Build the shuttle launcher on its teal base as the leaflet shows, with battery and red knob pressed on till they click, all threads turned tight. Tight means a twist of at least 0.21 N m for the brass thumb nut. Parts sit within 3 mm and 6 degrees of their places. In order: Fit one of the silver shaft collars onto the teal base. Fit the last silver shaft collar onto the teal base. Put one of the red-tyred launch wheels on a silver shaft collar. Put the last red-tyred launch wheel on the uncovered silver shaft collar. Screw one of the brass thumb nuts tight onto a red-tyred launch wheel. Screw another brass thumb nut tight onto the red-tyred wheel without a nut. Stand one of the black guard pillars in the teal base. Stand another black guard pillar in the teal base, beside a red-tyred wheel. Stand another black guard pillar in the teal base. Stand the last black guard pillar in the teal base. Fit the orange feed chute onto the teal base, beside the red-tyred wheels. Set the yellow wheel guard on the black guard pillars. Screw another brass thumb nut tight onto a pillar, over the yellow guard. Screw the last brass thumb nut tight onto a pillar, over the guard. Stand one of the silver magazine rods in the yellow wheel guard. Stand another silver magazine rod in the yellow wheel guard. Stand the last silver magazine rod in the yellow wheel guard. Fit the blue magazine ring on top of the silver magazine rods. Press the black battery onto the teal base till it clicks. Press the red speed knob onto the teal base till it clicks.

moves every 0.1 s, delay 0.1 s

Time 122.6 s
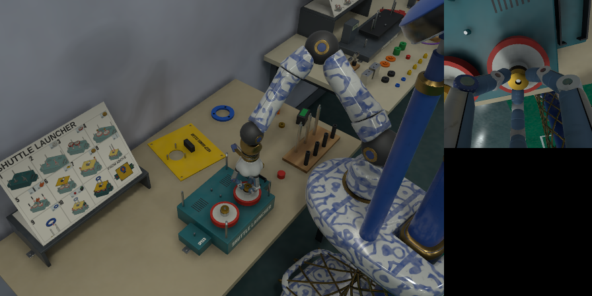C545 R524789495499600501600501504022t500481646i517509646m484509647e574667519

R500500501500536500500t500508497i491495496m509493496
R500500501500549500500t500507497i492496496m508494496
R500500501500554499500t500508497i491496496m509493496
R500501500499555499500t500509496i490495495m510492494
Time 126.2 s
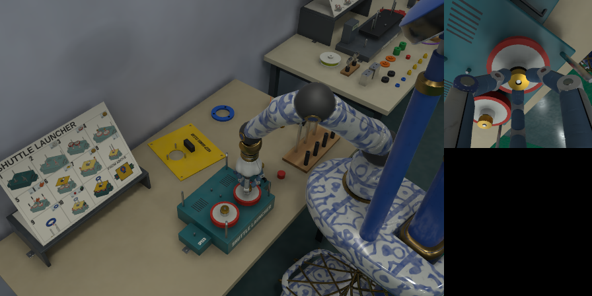C545 R524789495499600499578500437022t500482646i517510646m484509647e558665455

Rt500505498i495497498m506496497
R500501501500493500500t500499500i499500500m500500501
R500501500500474500500i501500500m499500500
R501500500500454500500t500498500i502500500m499501500
R501500500501446500500t500498500i502500500m499501499
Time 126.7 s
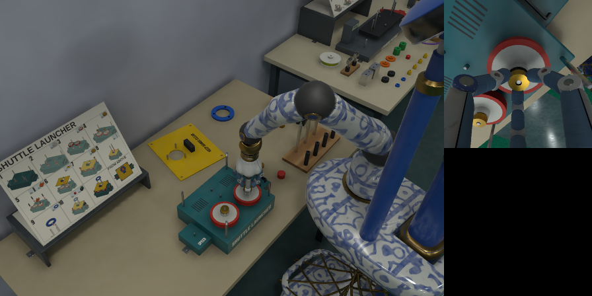C545 R524790495499600500588500452025t500480646i518512646m482510648e559664457

R501500499501445500500t500497500i503501500m499502499e503494514
R500500500500445500500t500495500i504502500m495503499
R500500500500446500500m496503500
R500499500499445500500
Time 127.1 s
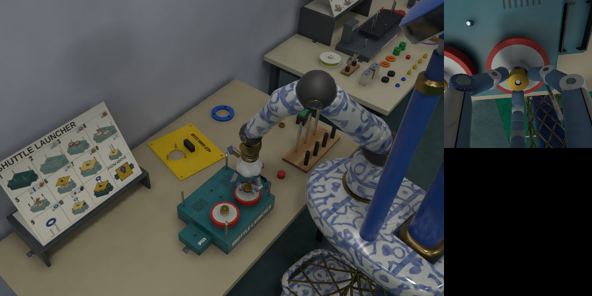C545 R524790495500600501594500533031t500477646i521512646m480511647e560661464

R500499500499446500500
R500500500500446500500i500500501
R501500500500446500500
R501499500499446500500
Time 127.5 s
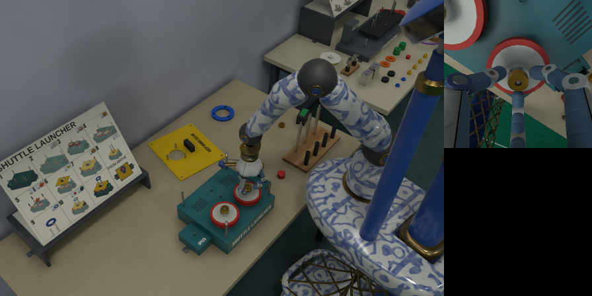C545 R524790495500600501537500593036t500474646i523513646m477513647e562659472

R500499501499446500500
R500500500499446500500
R500500500499446500500
R500500500499446500500
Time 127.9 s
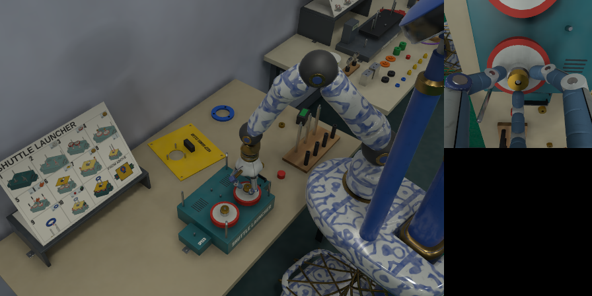C545 R524790495500600500455500589036t500474646i523513647m477513647e564657480

R500500500499446500500
R500500500500446500500
R500500500500445500500
R501500500499446500500
